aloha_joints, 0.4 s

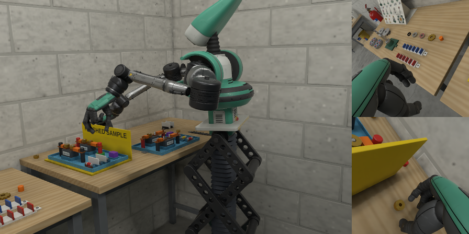R joints 91 5 -115 63 -118 47 -111, 607 51 53, 0 -1 -100, 99 16 -1, 24, tips 15 20 124, 15 74 126, 6 44 74, -10 40 66, -21 39 59. L joints 108 120 -96 134 58 -81 59, 312 499 223, 0 0 -100, -71 -71 0, 36, tips 15 -21 125, 23 -72 126, 7 -72 126, -10 -40 66, -22 -39 59. Torso joints 324. Base. Camera -405 1478 502, 38 -90 -20, -92 -38 -3
[1.881, 2.098, -1.679, 2.345, 1.009, -1.410, 1.033, 0.37, 0.015, -0.021, 0.125, 0.023, -0.072, 0.126, 0.007, -0.072, 0.126, -0.010, -0.040, 0.066, -0.022, -0.039, 0.059, 1.584, 0.083, -2.003, 1.105, -2.053, 0.819, -1.942, 0.25, 0.015, 0.020, 0.124, 0.015, 0.074, 0.126, 0.006, 0.044, 0.074, -0.010, 0.040, 0.066, -0.021, 0.039, 0.059, 0.324, 0.000, 0.000, 0.000]

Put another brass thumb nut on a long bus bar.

[1.881, 2.098, -1.679, 2.345, 1.009, -1.410, 1.033, 0.37, 0.015, -0.021, 0.125, 0.023, -0.072, 0.126, 0.007, -0.073, 0.126, -0.010, -0.040, 0.065, -0.022, -0.039, 0.060, 1.541, 0.052, -1.989, 0.983, -1.992, 0.729, -2.119, 0.24, 0.015, 0.020, 0.124, 0.015, 0.074, 0.126, 0.006, 0.044, 0.074, -0.010, 0.040, 0.066, -0.021, 0.040, 0.059, 0.324, 0.000, 0.000, 0.000]
